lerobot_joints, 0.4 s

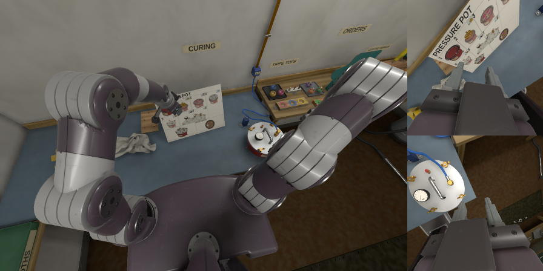R joints 58 12 34 97 1 17 -49, 295 -566 292, 19 -30 -94, -19 -95 26, 45. L joints -20 10 35 94 1 15 -33, 504 27 322, 43 -16 -89, -73 -64 -24, 53. Torso joints 831. Base. Camera 7 -15 890, 49 -10 -87, -20 -98 0
{"right_j1.pos": 58.2, "right_j2.pos": 12.2, "right_j3.pos": 33.5, "right_j4.pos": 96.8, "right_j5.pos": 0.9, "right_j6.pos": 16.9, "right_j7.pos": -49.5, "right_grip.pos": 47, "left_j1.pos": -19.7, "left_j2.pos": 9.9, "left_j3.pos": 34.7, "left_j4.pos": 93.6, "left_j5.pos": 1.3, "left_j6.pos": 14.7, "left_j7.pos": -33.1, "left_grip.pos": 56, "t1.pos": 830.9, "forward.pos": 0.0, "left.pos": 0.0, "turn_left.pos": 0.0}

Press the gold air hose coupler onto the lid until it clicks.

{"right_j1.pos": 61.3, "right_j2.pos": 7.9, "right_j3.pos": 33.9, "right_j4.pos": 99.8, "right_j5.pos": 0.2, "right_j6.pos": 14.1, "right_j7.pos": -49.6, "right_grip.pos": 47, "left_j1.pos": -19.7, "left_j2.pos": 9.9, "left_j3.pos": 34.7, "left_j4.pos": 93.5, "left_j5.pos": 1.2, "left_j6.pos": 14.7, "left_j7.pos": -32.9, "left_grip.pos": 56, "t1.pos": 830.9, "forward.pos": 0.0, "left.pos": 0.2, "turn_left.pos": 0.0}
